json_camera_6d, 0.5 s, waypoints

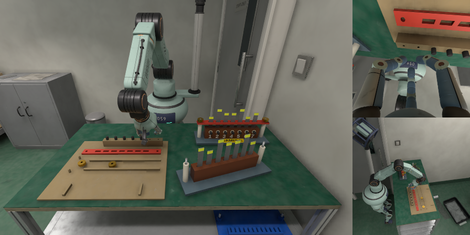R -112 59 733, 9 44 89, -90 -35 27, 24, tips 0 -20 147, 18 10 146, -17 10 146. Base. Camera 493, 0 -88 -47
{"arm": {"position": [-0.112, 0.059, 0.733], "rotation": [-0.434, 0.826, -0.360, -0.896, -0.354, 0.267], "gripper": 0.024, "thumb": [0.000, -0.020, 0.147], "index": [0.018, 0.010, 0.146], "middle": [-0.017, 0.010, 0.146]}, "base": [0.000, 0.000, 0.000]}

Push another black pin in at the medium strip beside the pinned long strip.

{"arm": {"position": [-0.167, 0.058, 0.741], "rotation": [-0.490, 0.854, -0.176, -0.871, -0.482, 0.091], "gripper": 0.024, "thumb": [0.000, -0.020, 0.147], "index": [0.018, 0.010, 0.146], "middle": [-0.017, 0.009, 0.146]}, "base": [0.000, 0.000, 0.000]}
